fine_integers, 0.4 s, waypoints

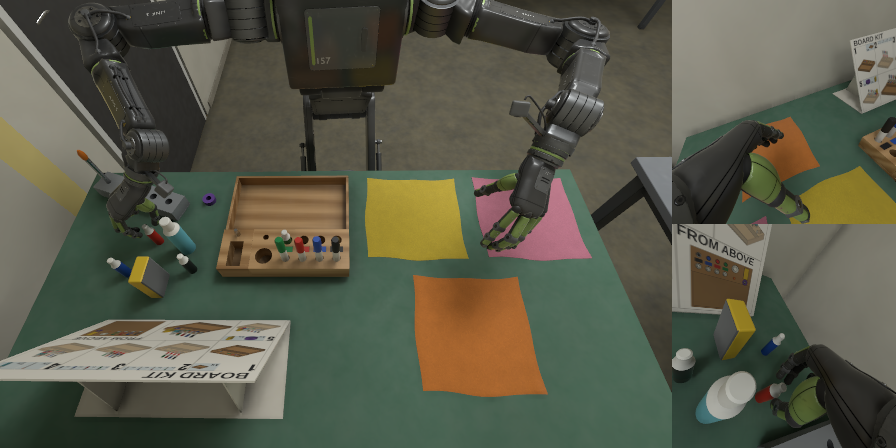R 431 -496 77, 1 -4 -100, 59 -81 4, 28, tips 15 26 124, 24 69 125, 6 69 125, -10 40 66, -21 39 60. L 522 256 203, -5 -46 -89, -99 11 0, 96, tips 15 12 123, 21 -106 124, 4 -106 125, -13 -107 122, -28 -104 102. Base. Camera 858 -33 760, -51 0 -86, 4 100 -2
43132,-49625,7702,29464,9608,-123,2782,1481,2572,12410,2396,6851,12547,589,6857,12545,-991,4004,6601,-2120,3888,5958,52210,25635,20343,18297,-20541,4493,9600,1507,1197,12309,2110,-10564,12424,398,-10618,12530,-1255,-10691,12154,-2814,-10436,10223,0,0,0

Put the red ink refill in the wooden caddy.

43380,-49432,7709,29466,9613,-120,1844,1481,3072,12410,2395,6333,12547,589,6357,12545,-994,4010,6617,-2095,3895,5913,52231,25620,20331,18294,-20544,4496,9600,1504,1196,12310,2112,-10563,12425,398,-10617,12531,-1257,-10692,12153,-2816,-10435,10223,1,20,3
